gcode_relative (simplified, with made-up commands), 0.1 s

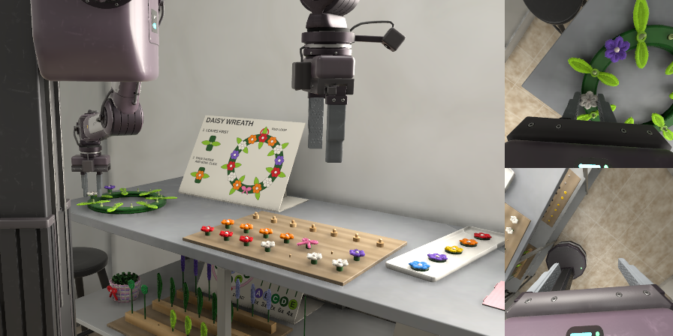R 393 -328 331, 0 0 -100, 0 -100 0, 110. L -136 644 39, 0 0 -100, 100 -5 0, 32. Base. Camera 236 -1038 434, 8 98 -18, 100 -8 1

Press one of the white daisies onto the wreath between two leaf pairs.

T2 G91 G1 X0.0 Y0.3 Z0.0 A0.0 B0.0 C0.0 S25.9
